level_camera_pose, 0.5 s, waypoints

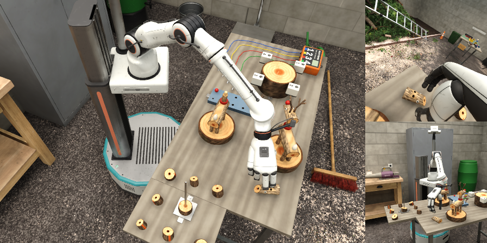R 350 1087 532, 18 98 0, -11 2 -99, 59, tips 21 26 177, 34 106 178, 9 106 178, -14 57 93, -31 55 84. Base. Camera 2026, 0 80 60, 100 0 0
R587772383518598500489502401059t500500500i500500500m500500500r500500500l500500500 B500500500

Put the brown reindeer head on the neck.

R593782377518598501497501400059i501500500l501500500
